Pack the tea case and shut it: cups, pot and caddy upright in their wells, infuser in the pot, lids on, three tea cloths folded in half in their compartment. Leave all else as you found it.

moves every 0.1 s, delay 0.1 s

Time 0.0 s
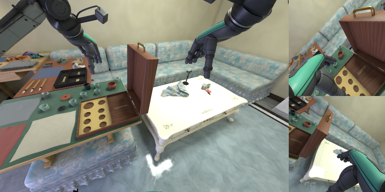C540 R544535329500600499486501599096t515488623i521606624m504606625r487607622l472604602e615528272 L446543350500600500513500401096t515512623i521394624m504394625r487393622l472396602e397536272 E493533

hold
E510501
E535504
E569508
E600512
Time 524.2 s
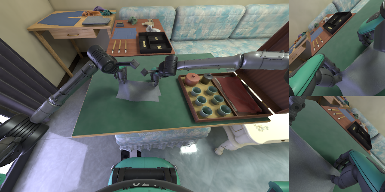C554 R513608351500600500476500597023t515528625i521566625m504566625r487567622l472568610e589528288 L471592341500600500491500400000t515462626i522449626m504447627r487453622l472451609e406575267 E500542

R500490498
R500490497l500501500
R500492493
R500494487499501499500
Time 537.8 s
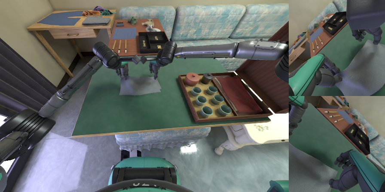C555 R511602363500600499475501597045t515517625i521576626m504576625r487577622l473579610e584526290 L472594350500600500491500400000t515462626i522449626m504447627r487453622l472451609e410575271 E500542

R498509508499500500500
R499509506
R499508504
R500507502
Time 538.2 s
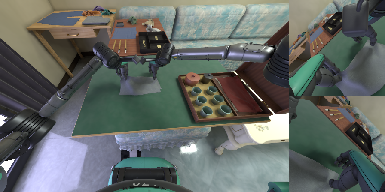C555 R511606366500600498475502597045t515517625i521576626m504576625r487577622l473579610e580528292 L472594350500600500491500400000t515462626i522449626m504447627r487453622l472451609e410575271 E500542

R500506500
R500506500
R500506500
R500506500
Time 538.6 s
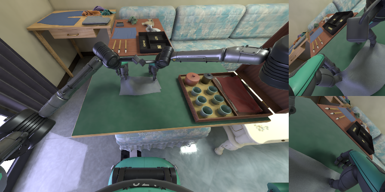C555 R511609367500600498475502597045t515517625i521576626m504576625r487577622l473579610e579530292 L472594350500600500491500400000t515462626i522449626m504447627r487453622l472451609e410575271 E500542

R500504500
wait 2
Rt501501500
Rt501504500i500497500m500497500r500497500
R500500499t501506500i500494500m500495500r500494500l500497500
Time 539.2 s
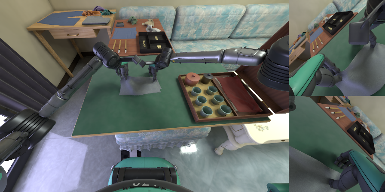C554 R511610367500600498475502597045t515517625i521576626m504576625r487577622l473579610e579531292 L472594350500600500491500400000t515462626i522449626m504447627r487453622l472451609e410575271 E500542

R500500498m500495500
R501500498t500506500i500494500m500495500r500494500
R501500497t500506500i500494500m500495500r500494500l500497500
R501500497t500506500i500494500m500495500r500494500
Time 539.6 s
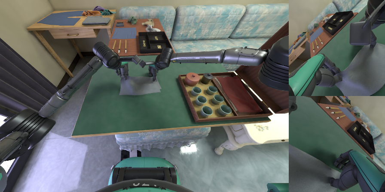C554 R511610366500600498475502597035t515521625i521570626m504571625r487570622l473576610e579531292 L472594350500600500491500400000t515462626i522449626m504447627r487453622l472451609e410575271 E500542

R501500497t500506500i500494500m500495500r500494500l500497500
R501501497t500507500i500494500m500495500r500494500l500497500
R501501496t500507500i500494500m500495500r500494500l500496500
R501500496t500507499i500494500m500495500r500494500l500496500
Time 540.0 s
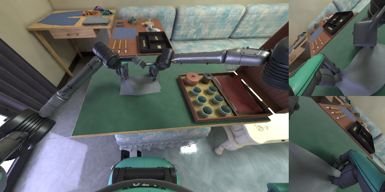C554 R511610365500600498475502597022t515526625i521563626m504565625r487563622l473572610e580530292 L472594350500600500491500400000t515462626i522449626m504447627r487453622l472451609e410575271 E500542

R501500496t500508499i500494500m500495500r500494500l500495500
R501500497i500494500m500495500r501494499l500495500
R500500497t500505500i500493500m500495500r501493499l500494500
R500500496t500505500i500493499m500494500r500494500l500494500
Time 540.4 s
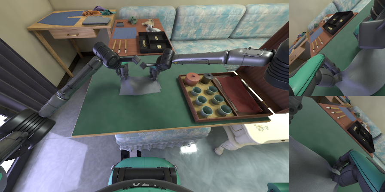C555 R512610363500600498475502597008t515534625i521556626m504559626r487556622l472567610e582530291 L472594350500600500491500400000t515462626i522449626m504447627r487453622l472451609e410575271 E500542

Rt500505500i500492498m500494499r500495500l500494500
R501500498t501506500m500493499r500495500l500494500
Rt501507499m500493499l500494499
Rt501507499m500493499l500494499
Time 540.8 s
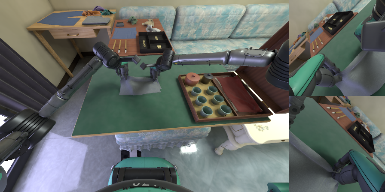C555 R512610362500600498475502597001t514536625i522551626m504554626r488549622l472559610e582530291 L472594350500600500491500400000t515462626i522449626m504447627r487453622l472451609e410575271 E500542

Rt501508498m500497498l500492500
Rt501515496i498491497m500495497
Rt502521492i498488495m501494496
Rt502523492i498487495m501493496
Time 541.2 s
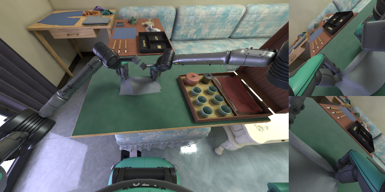C555 R512610362500600498475502597000t514538626i522552626m504553627r488547622l472551610e583530291 L472594350500600500491500400000t515462626i522449626m504447627r487453622l472451609e410575271 E500542

hold
R500500500
R500496499 L499497500
R500492499 L498494500
R500488499501500500500t503521492 L498491500
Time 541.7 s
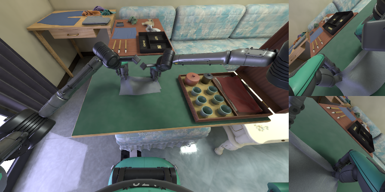C555 R512609362500600498475502597000t514539625i522553626m504553626r488548622l472549610e583529291 L471594350500600500491500400000t515462626i522449626m504447627r487453622l472451609e410575271 E500542

R500488498 L499491500
R501488498 L498492500
R501488498 L498493499
R500488498501500500500 L498492500
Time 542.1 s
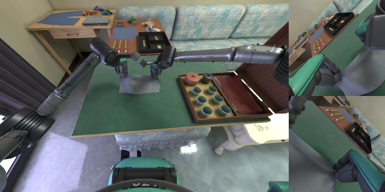C554 R512605361500600499475501597000t514539625i522553626m504553626r488548622l472549610e584527290 L471590350500600500491500400000t515462626i522449626m504447627r487453622l472451609e410574272 E500542

R500489498 L498492500e497494502
R500488498 L498492500
R500487498 L498492500
R500486497 L498493500
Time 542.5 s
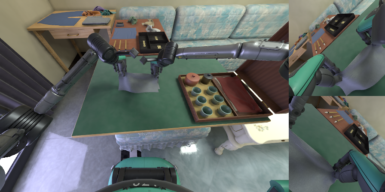C554 R512600360500600500475500597000t514539625i522553626m504553626r488547622l472549610e586525289 L470588350500600500491500400000t515462626i522449626m504447627r487453622l472451609e409572273 E500542

R501485496 L498492500
R501484496 L498492499
R501484496 L499492499
R500485496500500500500 L499492500
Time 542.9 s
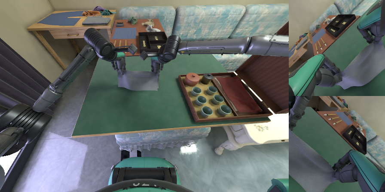C554 R512594359500600500475500597000t514539625i522553626m504553626r488547622l472549610e587522288 L469584350500600500491500400000t515462626i522449626m504447627r487453622l472451609e409571274 E500542

R500484496 L498492500
R501484496 L498493500
R501484496 L498493500
R500484496 L498492500
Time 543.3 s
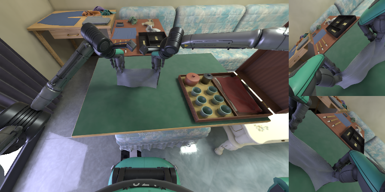C554 R513587357500600500475500597000t514539625i522553626m504553626r488547622l472549610e589519287 L468581350500600500491500400000t515462626i522449626m504447627r487453622l472451609e409570274 E500542

R500484496e503490496 L498492500
R500484496e503490496 L498492500
R501484496e503491496 L498492500
R501486496 L499493500
